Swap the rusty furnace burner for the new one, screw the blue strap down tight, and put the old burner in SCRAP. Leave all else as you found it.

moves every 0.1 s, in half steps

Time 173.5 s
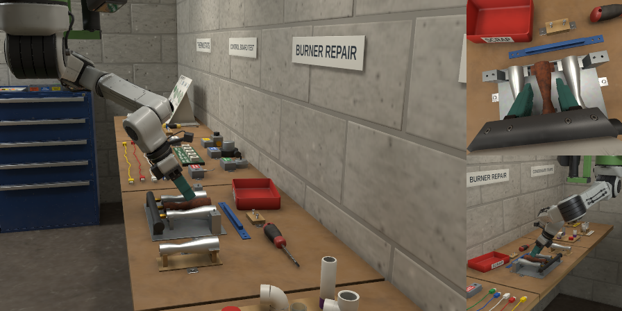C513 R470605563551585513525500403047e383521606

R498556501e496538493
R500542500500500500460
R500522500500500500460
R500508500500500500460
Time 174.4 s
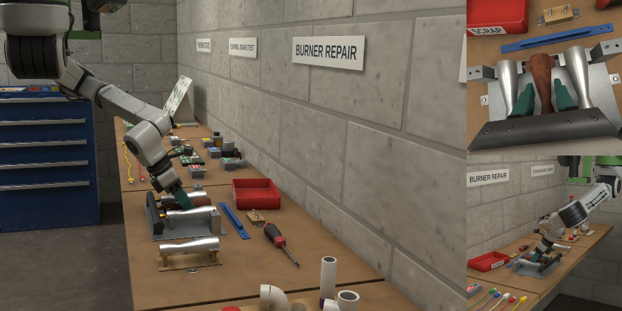C513 R470612563551585513524500403040e383527605

R500500500500500500464
hold
hold
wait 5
R498486501
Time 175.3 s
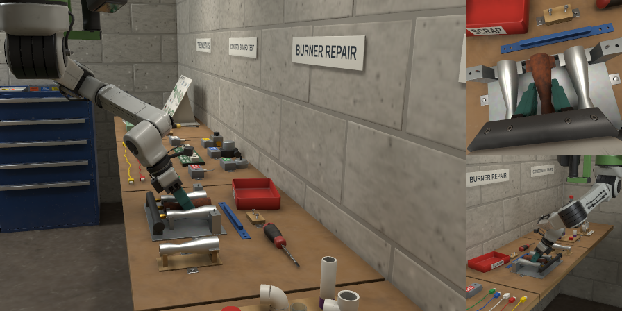C513 R470612563551585513524500403031e383527605

R498466501
R500442500
R505428502500498500500e493468504
R520440516498490501500e494498497
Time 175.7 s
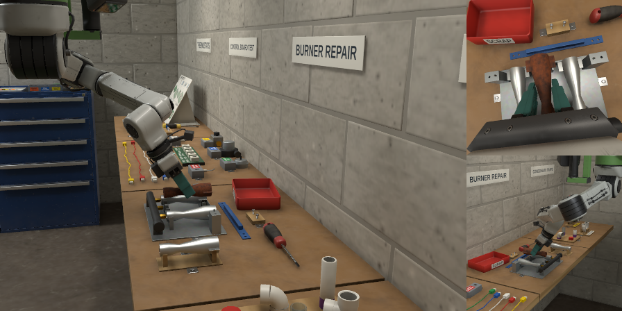C513 R470602563551585513525500403031e382520606

R536462533499480503500e513510499
R556484549500468504500e547516502
R571496559498460505500e568522499
R579502564499456503500
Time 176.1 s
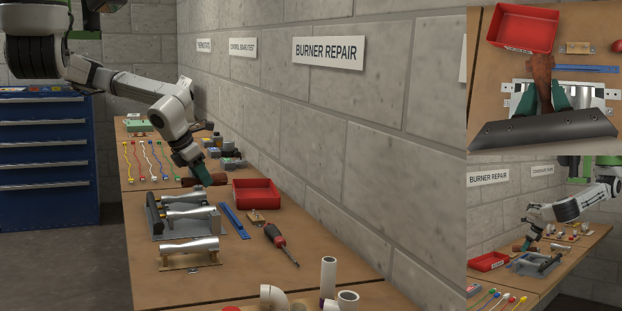C513 R483597575543587524548500412031e390523606

R579502566501456502500
R578500567503456501500
R578500567504456498500
R578500567505456497500
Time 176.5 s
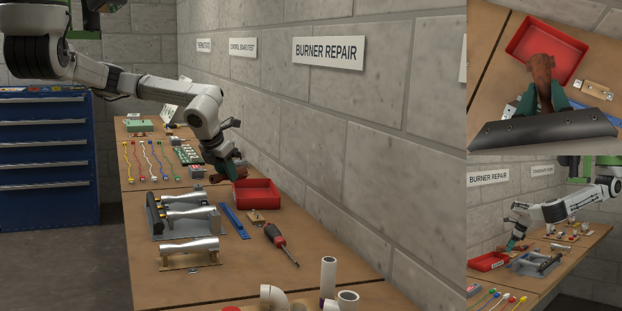C513 R500598589533587537574501433031e407527604

R578500567507456496500
R575500562508458493500
R567498557508462493500
R549498544506474494500
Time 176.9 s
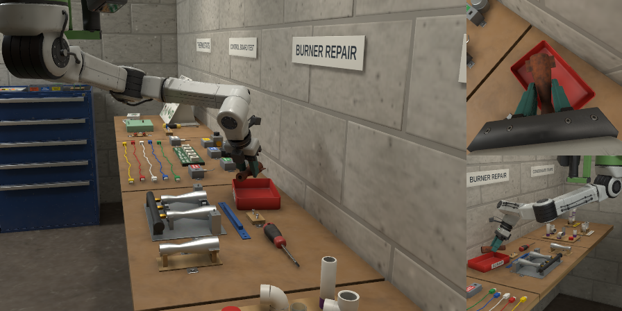C513 R515598601523584549590501457031e423530599

R532498528504484495500
R514498513503492496500
hold
R501498502502500499500
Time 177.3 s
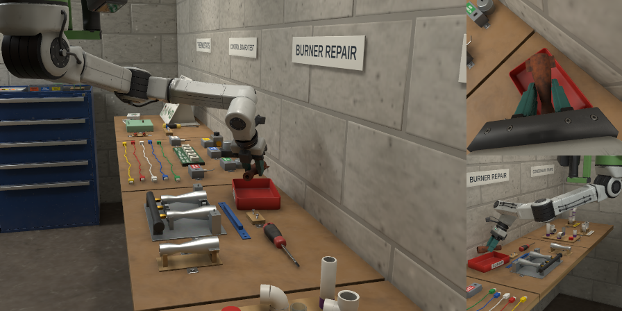C513 R517598604521583551592500462031e427531598

hold
R500500500
hold
hold
hold
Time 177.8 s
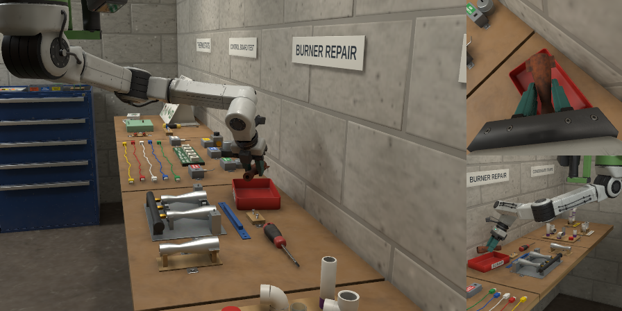C513 R518598604522583552592500461031e427531598

R497514499498500501500
R496534497498498501500
R497562495498498501500
R497576495498498501500
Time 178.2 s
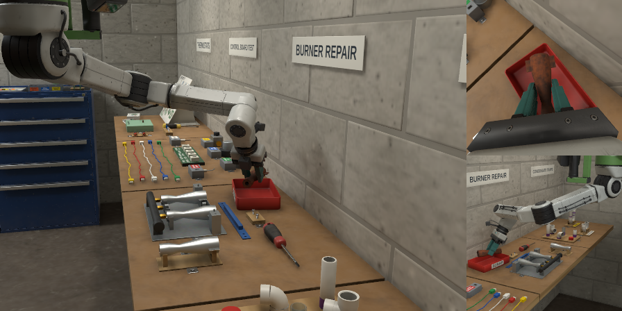C513 R517605603521584551593500462031e428535596

R499568498498500501500
R499546498
R499522498
R500506500
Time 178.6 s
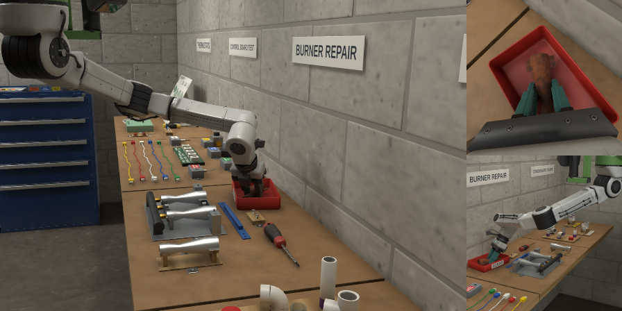C513 R517616603520584550593500462031e429540594

hold
hold
R500502500500500500512
hold
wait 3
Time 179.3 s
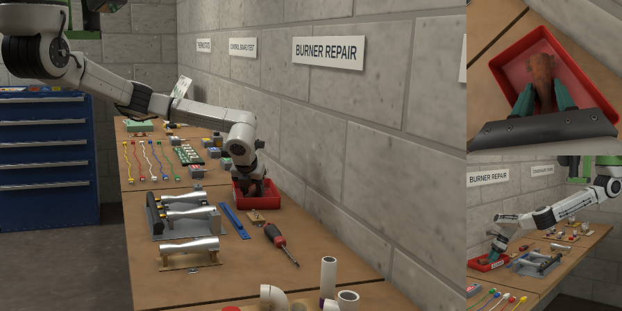C513 R517616603520584550593500462043e429540593

hold
hold
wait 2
R500482500
R500460500
